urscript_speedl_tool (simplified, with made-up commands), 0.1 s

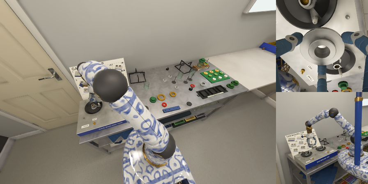R -284 554 411, 0 100 0, 59 0 81, 71, tips 0 -43 147, 38 22 147, -37 22 146. Base. Camera 1595, 0 77 64, 100 0 0

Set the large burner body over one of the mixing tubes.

speedl(in_tool([0.109, -0.167, 0.058, 0.00, 0.00, 0.00]), a=5)
rq_move(155)
set_thumb([0.000, 0.000, 0.000])
set_index([0.000, 0.000, 0.000])
set_middle([0.000, 0.000, 0.000])
set_base([0.000, 0.000, 0.00])
